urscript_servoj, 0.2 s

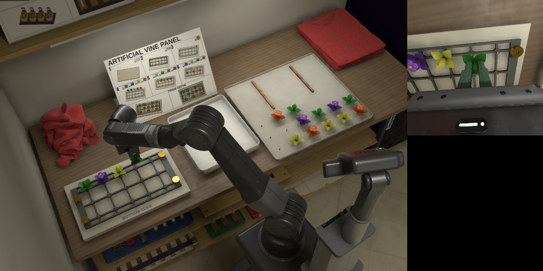R joints -35 45 63 0 72 41, 588 287 103, 0 -1 -100, -11 -99 1, 12. Torso joints 411. Base. Camera -438 561 1520, 53 -30 -79, -55 -84 -5
servoj([-0.6079, 0.7907, 1.1045, -0.0050, 1.2496, 0.7200])
rq_move(227)
set_torso([0.411])
set_base([0.000, 0.000, 0.0000])

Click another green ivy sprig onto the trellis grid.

servoj([-0.6159, 0.8166, 1.0869, -0.0026, 1.2364, 0.7273])
rq_move(255)
set_base([0.000, 0.000, 0.0003])
